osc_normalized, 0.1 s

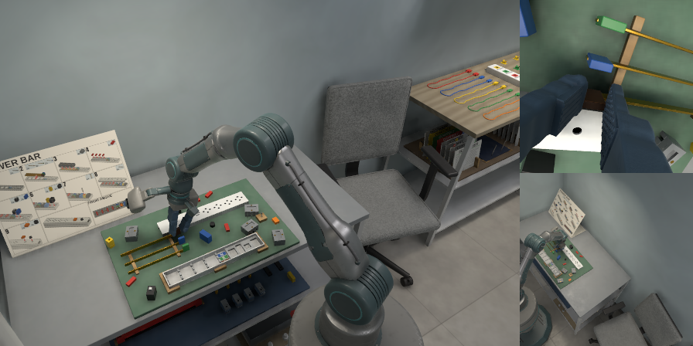R 610 208 852, 2 22 -98, 9 97 22, 19. Base. Camera -285 532 1862, 62 -46 -64, -59 -81 1

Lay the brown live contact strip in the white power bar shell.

[-0.093, -0.037, 0.076, 0.013, 0.007, -0.001, 0.79, 0.000, 0.000, 0.000]
